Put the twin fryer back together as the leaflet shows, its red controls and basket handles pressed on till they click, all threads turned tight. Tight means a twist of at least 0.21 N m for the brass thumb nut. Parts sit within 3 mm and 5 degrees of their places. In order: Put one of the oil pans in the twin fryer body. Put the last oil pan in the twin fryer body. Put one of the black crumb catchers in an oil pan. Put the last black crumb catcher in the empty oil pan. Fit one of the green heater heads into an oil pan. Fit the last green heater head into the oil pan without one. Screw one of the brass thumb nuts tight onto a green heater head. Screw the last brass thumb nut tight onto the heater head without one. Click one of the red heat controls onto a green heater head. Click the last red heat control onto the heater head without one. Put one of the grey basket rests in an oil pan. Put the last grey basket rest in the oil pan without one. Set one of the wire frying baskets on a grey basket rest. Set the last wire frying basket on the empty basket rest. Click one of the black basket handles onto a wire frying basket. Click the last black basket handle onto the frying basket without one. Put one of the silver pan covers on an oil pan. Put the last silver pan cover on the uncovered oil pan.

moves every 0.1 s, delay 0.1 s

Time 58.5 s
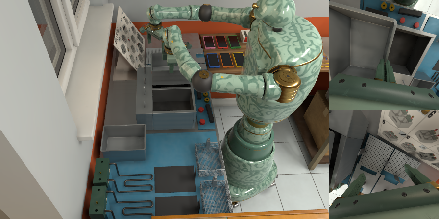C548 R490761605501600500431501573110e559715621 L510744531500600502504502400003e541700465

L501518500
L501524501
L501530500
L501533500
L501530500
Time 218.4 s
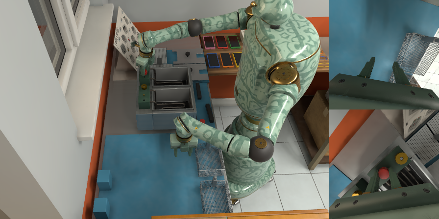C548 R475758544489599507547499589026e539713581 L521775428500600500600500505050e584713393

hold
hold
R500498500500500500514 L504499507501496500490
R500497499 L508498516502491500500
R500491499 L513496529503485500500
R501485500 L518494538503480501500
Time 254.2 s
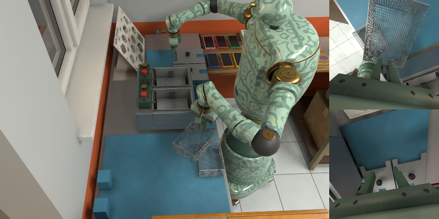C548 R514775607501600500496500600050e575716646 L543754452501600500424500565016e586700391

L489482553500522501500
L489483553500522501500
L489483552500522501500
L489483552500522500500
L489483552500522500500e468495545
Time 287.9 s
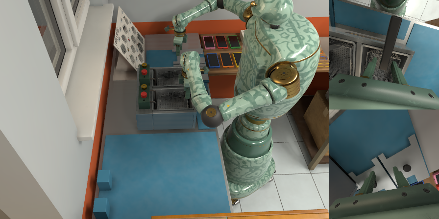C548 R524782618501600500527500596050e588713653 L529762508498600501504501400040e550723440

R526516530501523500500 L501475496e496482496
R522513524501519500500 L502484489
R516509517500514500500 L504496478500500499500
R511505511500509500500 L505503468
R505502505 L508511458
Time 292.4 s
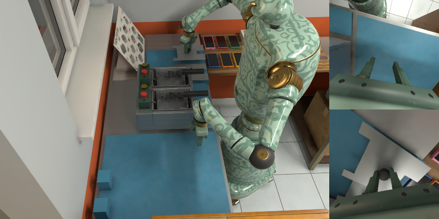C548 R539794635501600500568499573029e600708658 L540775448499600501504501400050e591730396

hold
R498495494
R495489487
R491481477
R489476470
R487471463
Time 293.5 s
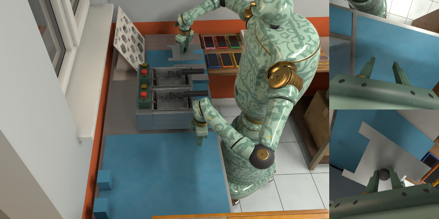C548 R531775612501600501568499573029e587712653 L540775448499600501504501400050e591730396

R485468457
R485470457
R485472456
R484472455
R484477454
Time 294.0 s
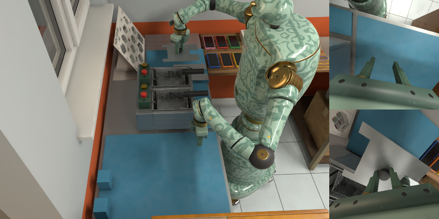C548 R522758588501600501568499573029e568711642 L540775448499600501504501400050e591730396

R483482452
R482490450
R482495450
R484499454
R486499460
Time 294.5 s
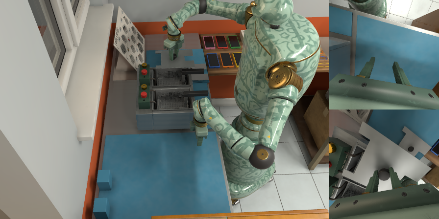C548 R513751563501600501568498573029e550706623 L540775448499600501504501400050e591730396

R490500471
R494500481
R497500491
hold
hold
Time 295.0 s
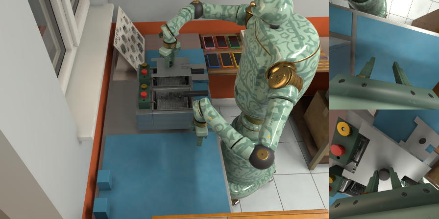C548 R508751549501600501568499573029e544705611 L540775448499600501504501400050e591730396

R501499501
Re501505501
hold
R501503500
R501510500
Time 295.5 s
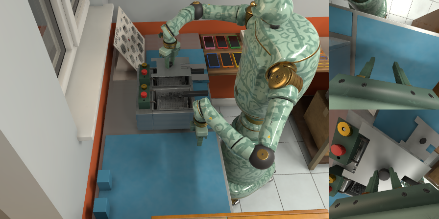C548 R508751549500600500568499573029e544706611 L540775448499600501504501400050e591730396

R501519500
R501526500
R501527500499500500500
R501523500
R501516500
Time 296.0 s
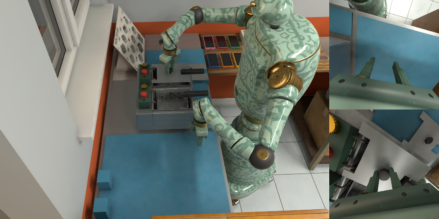C548 R508762549501600500568500573029e545713611 L540775448499600501504501400050e591730396

R501512500
R501508500
hold
hold
hold
R500500500500500500515
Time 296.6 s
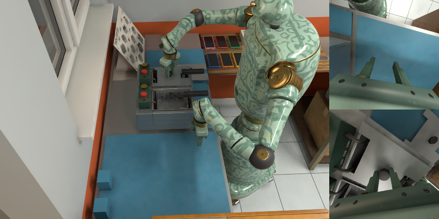C548 R509767549501600500568499573029e546717611 L540775448499600501504501400050e591730396

hold
hold
R501500500
R501496500
R501488500
R501478500
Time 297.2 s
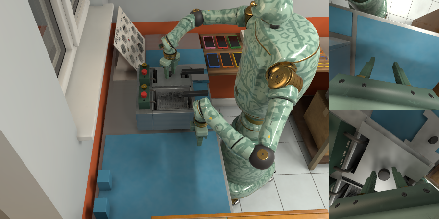C548 R509767549501600500568499573044e546717611 L540775448499600501504501400050e591730396

R501470500
R503473504500499500506
R507483510e504492512
R514494520e510500521
R521502530e517503531
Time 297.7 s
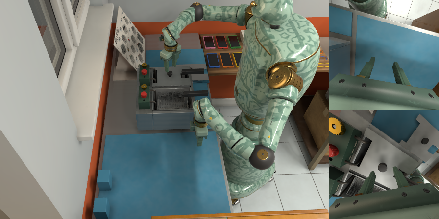C548 R509756550500600500567500574050e545709613 L540775448499600501504501400050e591730396

R526507538e524505538
R529511542
R531514544
R531518545
R530522543
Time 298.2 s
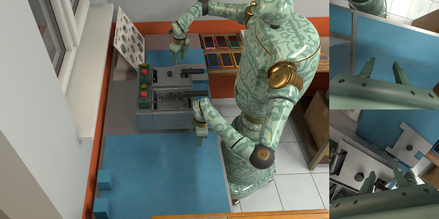C548 R522759570500600500567500574050e558712632 L540775448499600501504501400050e591730396

R528526541
R525534535
R520542528500500500500
R516545522
R512542519
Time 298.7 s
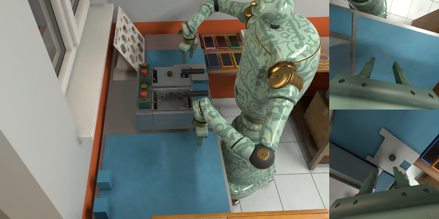C548 R536775589500600500567500574050e578716648 L540775448499600501504501400050e591730396

R509534514
R507524509
R504514505
R502505503
hold
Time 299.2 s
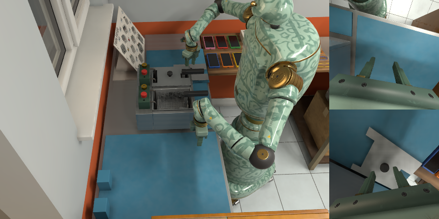C548 R540790596500600500567500574050e585720650 L540775448499600501504501400050e591730396

hold
hold
hold
R500506499
R501512499501500500500
R501517499
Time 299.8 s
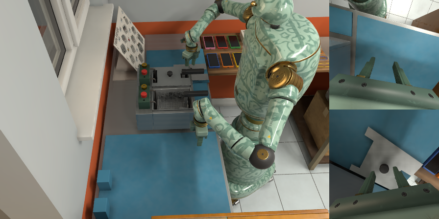C548 R540793596500600500567500574050e585720650 L540775448499600501504501400050e591730396

R501519499
R500517500
R500512500
hold
hold
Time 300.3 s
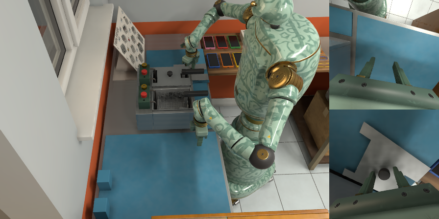C548 R540801596500600501567499574050e584724648 L540775448499600501504501400050e591730396

hold
R500500500500501500460
R500500500500501500460
R501500500500500500462
hold
R501495500
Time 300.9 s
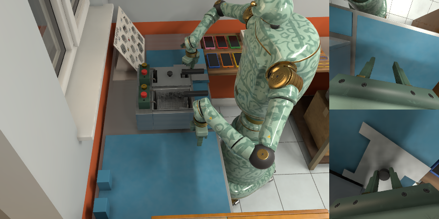C548 R540801596500600501568499574029e584724648 L540775448499600501504501400050e591730396

R500488500
R499482500
R500481500
R501485499
hold
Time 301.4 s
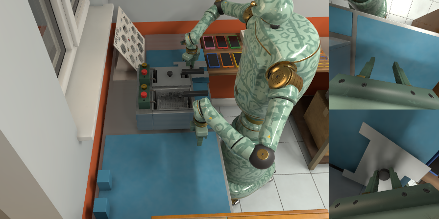C548 R540794596500600501568499574029e585722649 L540775448499600501504501400050e591730396

R500498500
hold
hold
R501491500
R501481500
R500467500
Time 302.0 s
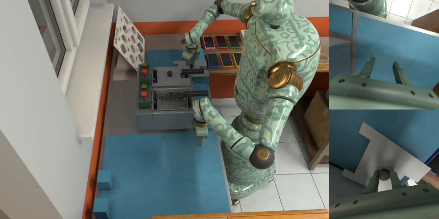C548 R540792596500600501568499574029e585721650 L540775448499600501504501400050e591730396

R500457500
R500450500
R500449500
R499455498
R499465497
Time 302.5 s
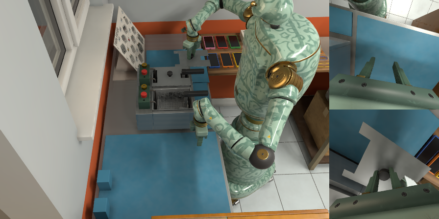C548 R540774596500600501568499574029e585712652 L540775448499600501504501400050e591730396

R498476494
R496483489
R492483479
R489480469
R486479459
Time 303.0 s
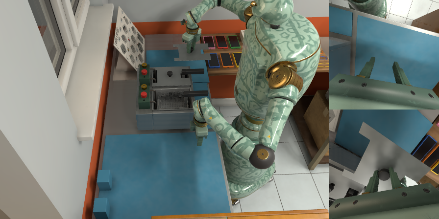C548 R538758591500600501568499574029e579709650 L540775448499600501504501400050e591730396

R484480453
R482486449
R482492447e458500458
R482497446499500500500
R482499446
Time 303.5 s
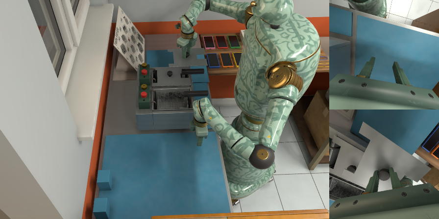C548 R530751567501600501568499574029e557706632 L540775448499600501504501400050e591730396

R481500446
R481500446e475502450
R481499446e479503448
R482500446e483502447
R482500447e487501446
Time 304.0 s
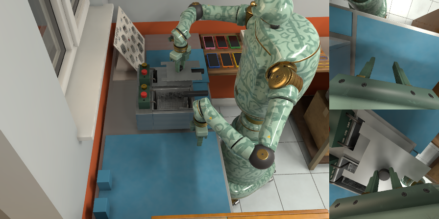C548 R520751538501600501568498574029e542706606 L540775448499600501504501400050e591730396

R482500447e491501446
R483500451e495501449
R485500457e499501454
R488499469
R492499480
